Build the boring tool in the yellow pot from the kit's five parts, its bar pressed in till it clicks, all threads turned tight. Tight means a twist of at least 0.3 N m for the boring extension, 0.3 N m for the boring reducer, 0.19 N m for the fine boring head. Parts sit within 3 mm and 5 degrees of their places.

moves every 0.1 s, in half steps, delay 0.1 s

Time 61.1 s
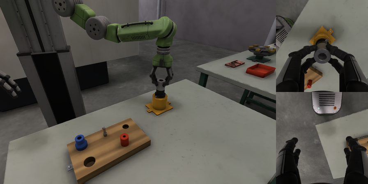C531 R377565354500600500595500531126t518426647i518574647m482574647r482426647e330518412 L530586416500600500595500469021t522517646i518480646m482483646r482519646e456524436

L499498502500522500500
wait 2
Li500520493r500484494
hold
Lt498492497i500515495m500512496r500488496
L497498501t499497499i500505499m500504499r500496499
L497498501498506499500t500501500i500499500m500499500r500501500
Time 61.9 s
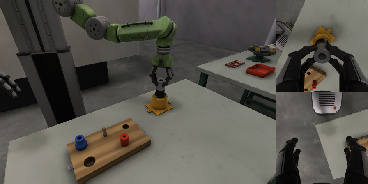C531 R377565354500600500595500531126t518426647i518574647m482574647r482426647e330518412 L530586416500600500592500462021t523516646i518479647m482483646r482519646e456524436

L497498501t499502500i500499500r500501500
Lt499503500i500499500m500498500r500502500
L497496501i500499500m500497500r500502500
L497494501t498507500i500495499m500493500r500505500
Lt498512500i500490499m500487500r500509500
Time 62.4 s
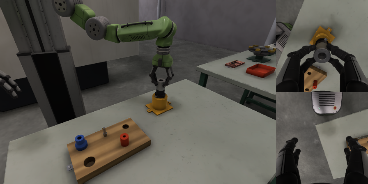C531 R377565354500600500595500531126t518426647i518574647m482574647r482426647e330518412 L530586416500600500592500460028t523520646i518476647m482481646r482522646e456524436

Lt496513500m500487500r500507500
L496498502t497506500i500496500m500493500
Lt498500500i500501500m500499500
Lt499500500i500501500m500499500r500503500
L499490502
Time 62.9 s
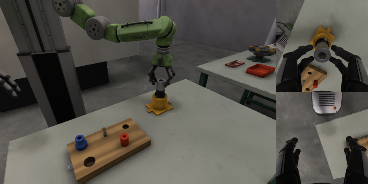C531 R377565354500600500595500531126t518426647i518574647m482574647r482426647e330518412 L530586416500600500591500459047t519531646i518468646m482469646r482529646e455524436

L497480501i500499500
L497462501
L492450497500496500500
L478448485500482500500
L462456470502460501500
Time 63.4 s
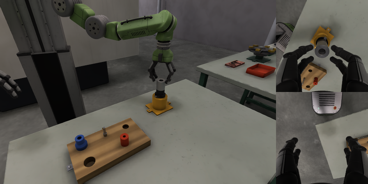C531 R377565354500600500595500531126t518426647i518574647m482574647r482426647e330518412 L529578415500600500592499461048t519532646i518468646m482468646r482532646e454522436

L445474456502434501500
L436492448500414500500
L430508443499398502500
L430512443499388502500
L430518443499384502500
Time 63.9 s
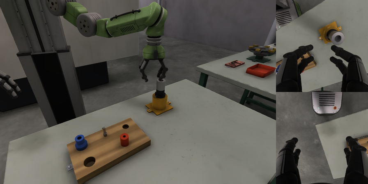C531 R377566353500600500595500531126t518426647i518574647m482574647r482426647e330518412 L515575402500600500596500529048t519532646i518468646m482468646r482532646e444520435

L430520443500384500500
L430524443498384499500
L430526443498382499500
L431526444497384501500e475500498
L431526444499384502500
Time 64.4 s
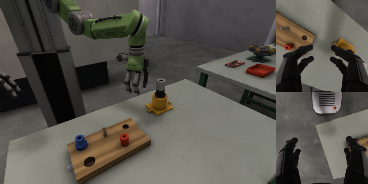C531 R377565354500600500595500531126t518426647i518574647m482574647r482426647e330518412 L497581387501600501524499597048t519532646i518468646m482468646r482532646e435518434

L431526444499384502500
L431526444497382501500
L433526443497382501500
L431528444497384501500
L431526444498384499500
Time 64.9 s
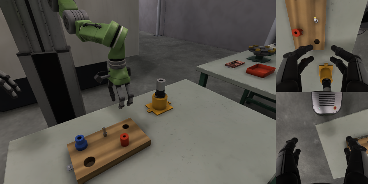C531 R377565354500600500595500531126t518426647i518574647m482574647r482426647e330518412 L480588372500600500429500571048t519532646i518468646m482468646r482532646e432517432

L431526444500382500500
L433526443499382502500
L433526443497384501500
L431526444498392499500
L433526445498402499500
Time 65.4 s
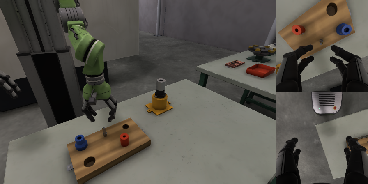C531 R377565353500600500595500531126t518426647i518574647m482574647r482426647e330518412 L463595358500600501403500477048t519532646i518468646m482468646r482532646e430514424

L436526448497420501500e493504464
L442526454497442501500
L454522464499468502500
L467516473
L481510485
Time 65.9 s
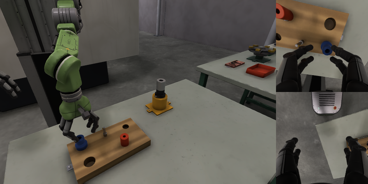C531 R377565353500600500595500531126t518426647i518574647m482574647r482426647e330518412 L449602345500600501428500431048t519532646i518468646m482468646r482532646e429515415

L491504496
L497500501
hold
hold
hold
hold
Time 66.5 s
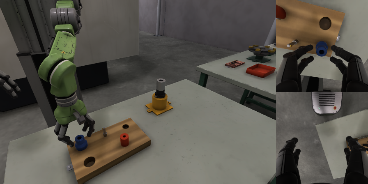C531 R377566353500600500595500531126t518426647i518574647m482574647r482426647e330518412 L447603344500600500428500431048t519532646i518468646m482468646r482532646e429515414

hold
hold
L501500503
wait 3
Re500490500 L501506503t500495500i500505500m500505500r500495500e502490494
Re500488500 L502514501e503494492
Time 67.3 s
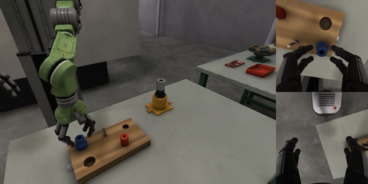C531 R377565353500600500595500531126t518426647i518574647m482574647r482426647e330517412 L447604344500600500428500431046t519531646i518469646m482469646r482531646e429515414

L502528501
L499538502t500495500i500505500m500505500r500496500
L500538500t500495500i500505500m500505500r500496500
L499532502r500496500
L499520502t500495500i500504500m500505500r500496500
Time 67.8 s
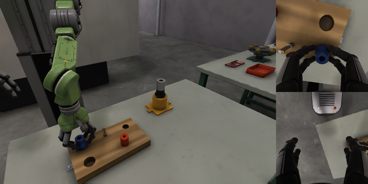C531 R377566353500600500595500531126t518426647i518574647m482574647r482426647e329517412 L448612344500600500428500431031t519523646i518476646m482476646r482524646e430517411

L499510502t500495500i500504500m500505500r500496500
Lt500501500i500504500r500496500
Lt500499500i500501500m500501500r500499500
Lt500494498i500509497m500509497r500492498
Lt500487496i500516494m500517494r500484495
Lt500484494i500521492m500522492r500479492
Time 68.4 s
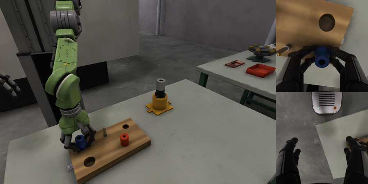C531 R377565354500600500595500531126t518426647i518574647m482574647r482426647e329517412 L447613344500600500428500431025t519520646i518479646m482479646r482522646e430517411

hold
Lm500520492
Lt499487495
L501498503
L501490503
L499480502
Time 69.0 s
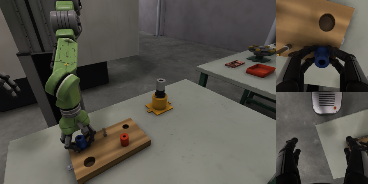C531 R377565353500600500595500531126t518426647i518574647m482574647r482426647e329517412 L448614344500600500428500431022t519519646i518481646m482481646r482520646e430517411

L500462500
L504446505498498499500
L520436521500492500500
L539428536500486500500
L559430552500476500500
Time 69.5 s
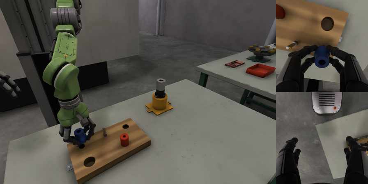C531 R377565353500600500595500531126t518426647i518574647m482574647r482426647e329517412 L450603346500600500430500428022t519519646i518481646m482481646r482520646e429513418

L573438564500468500500
L580450571502464501500
L583456573503460499500
Re501498498 L586460577503458499500e509492533
L587462575501458498500
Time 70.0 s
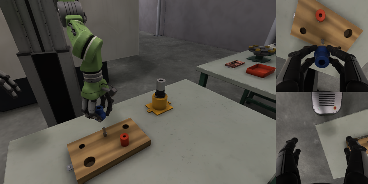C531 R377565354500600500595500531126t518426647i518574647m482574647r482426647e329516412 L469589363499600500454500411022t519519646i518481646m482481646r482520646e431509429

L587464575501458498500
L586466577501458498500
L586466577501458498500
L587466578501458498500
L587466578501458498500
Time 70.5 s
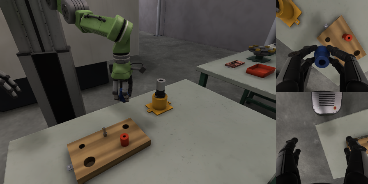C531 R377565354500600500595500531126t518426647i518574647m482574647r482426647e329516412 L492581382500600500490500401022t519519646i518481646m482481646r482520646e435506434

L586466577501458498500
L586466577501460498500
L584466576501460498500
L582470575501462498500
L580474571500464500500
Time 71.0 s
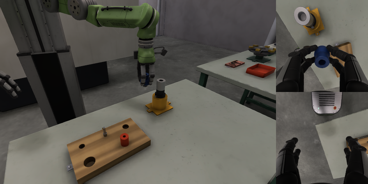C531 R377565354500600500595500531126t518426647i518574647m482574647r482426647e329516412 L514573402500600500526500403022t519519646i518481646m482481646r482520646e446502435

L571482562500472500500
L559490552501480498500
L539500538501490498500
L525504527501496498500
L512506515
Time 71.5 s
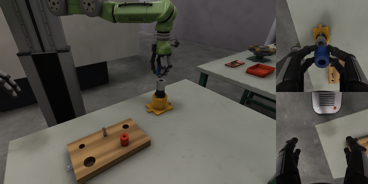C531 R378565354500600500595500531126t518426647i518574647m482574647r482426647e329516412 L529572415499600499544500410022t519519646i518481646m482481646r482520646e456500436

L502502504
L497500501
hold
hold
hold
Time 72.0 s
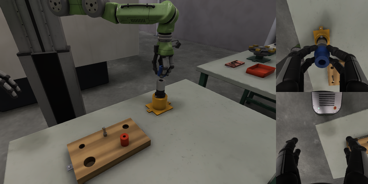C531 R378565354500600500595500531126t518426647i518574647m482574647r482426647e329516412 L531573416500600500544500410022t519519646i518481646m482481646r482520646e457501436

hold
hold
L494494501
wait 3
L499502502
L497508501
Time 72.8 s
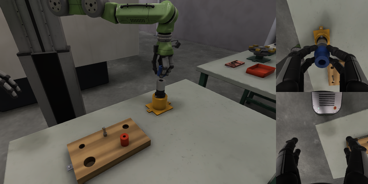C531 R377565354500600500595500531126t518426647i518574647m482574647r482426647e329516412 L530573416500600500544500410022t519519646i518481646m482481646r482520646e456501436

L497512501
L497510501
L497508501
L497508501i501518493m501519492r501480492
L497506501
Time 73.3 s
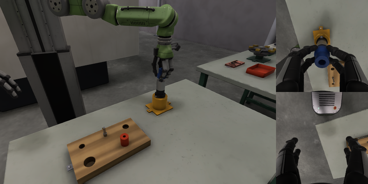C531 R378565354500600500595500531126t518426647i518574647m482574647r482426647e329516412 L531576416500600500544500410022t519519646i518481646m482481646r482520646e457502436

L496506502
L496504502
L496504502
hold
Li501518493m501519492r501481492
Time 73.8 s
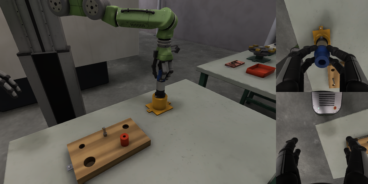C531 R378565354500600500595500531126t518426647i518574647m482574647r482426647e329516412 L530579416500600500544500410022t519519646i518481646m482481646r482520646e457503436

Li501518493m501519492r501481492
Li501518493m501519492r501481492
L497498501500504500500i501518493m501519492r501481492
L497498501500524500500i501518493m501519492r501481492
L497498501500548500500i501518493m501519492r501481492
L497498501500580500500i501518493m501519492r501481492
L497498501500604500500i501518493m501519492r501481492
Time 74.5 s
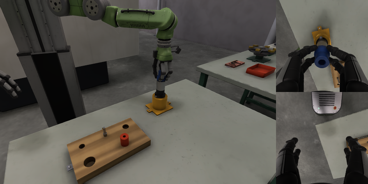C531 R377565354500600500595500531126t518426647i518574647m482574647r482426647e329516412 L530579416500600500528500404022t519519646i518480646m482481646r482520646e457504436

L497496501500614500500i501518493m501520492r501481493
L497496501500616500500i501518493m501519492r501481492
L497496501500616500500i501518493m501519492r501481492
L497496501500618500500i501518493m501520492r501481492
L497496501500618500500i501518493m501520492r501481493
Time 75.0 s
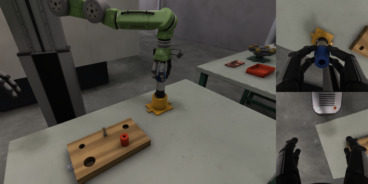C531 R378565354500600500595500531126t518426647i518574647m482574647r482426647e329516412 L530579416500600500429500429022t519519646i518480646m482481646r482520646e456508436

Re500498500 L497496501500618500500i501518493m501520492r501481492e500522500
L497496501500618500500i501518493m501519492r501481492
L497496501499618502500i502518493m502519492r502481492
L497496501500618500500i502518493m502520492r502481493
L497496501500616500500i502518493m502519492r502481492
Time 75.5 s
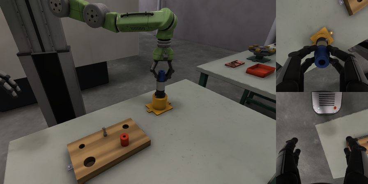C531 R378565354500600500595500531126t518426647i518574647m482574647r482426647e329516412 L530579416500600500403500526022t519519646i518480646m482481646r482520646e456512436

L497496501500616500500i502518493m502519492r502481492
L497496501500618500500i502518493m502519492r502481492
L497496501500618500500i502518493m502519492r502481492
L497496501500618500500i502518493m502519492r502481492
L497496501500618500500i502518493m502519492r502481492
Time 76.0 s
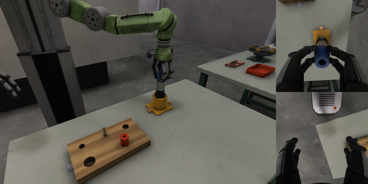C531 R377565354500600500595500531126t518426647i518574647m482574647r482426647e329516412 L530579416500600500473500596022t519519646i518481646m482481646r482520646e456515436

L497496501500618500500i502518493m502519492r502481492
L497496501500618500500i502518493m502519492r502481492
L497496501500618500500i502518493m502519492r502481492
L497496501500618500500i502518493m502519492r502481492
L497496501500618500500i502518493m502519492r502481492
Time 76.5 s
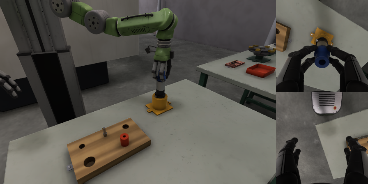C531 R377565354500600500595500531126t518426647i518574647m482574647r482426647e329516412 L530579416500600500570500572022t519519646i518481646m482481646r482520646e456519436

L497496501500618500500i502518493m502519492r502481492
L496496502500618500500i502518493m502519492r502481492
L496496502498618499500i502518493m502519492r502481492
L497496501498618499500i502518493m502519492r502481492
L497494501500618500500i502518494m502519493r502481493
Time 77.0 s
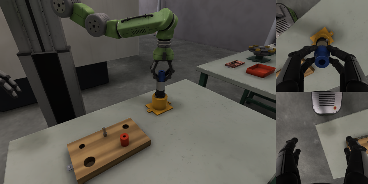C531 R378565354500600500595500531126t518426647i518574647m482574647r482426647e329516412 L530579416500600500597500476022t519519646i518481646m482481646r482520646e456522437

L497494501500610500500i502518493m502519492r502481492
L497496501500570500500i502518493m502519492r502481492
L496494502500530500500i502519493m502519493r502481493
Li502519493m502519493r502481493
Li502518493m502519493r502481493
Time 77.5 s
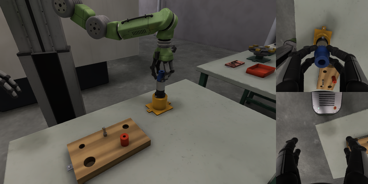C531 R378565354500600500595500531126t518426647i518574647m482574647r482426647e329516412 L530579416500600500564500423022t519519646i518481646m482481646r482520646e456523436

L497498501t499490496i502514495m502515495r502485495
Lt500496499i501505499m501505499r501495499
L497498501498498499500t500501500i500499500m500499500r500501500
L497500501500496500500t500501500i500499500r500501500
L497502501500494500500t500502500i500499500m500499500r500502500
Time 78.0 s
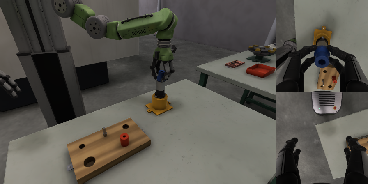C531 R377565354500600500595500531126t518426647i518574647m482574647r482426647e329516412 L530579416500600500565500424025t519520646i518479646m482479646r482522646e456523436

L497502501500484500500t500502500i500498500m500498500r500502500
L497500501500468500500t500506500i500494500m500494500r500506500
L497500501500436500500t499507500i500492500m500493500r500507500
L497498501500406500500i500494500r500505500
L496498502500392500500i500497500m500497500r500502500
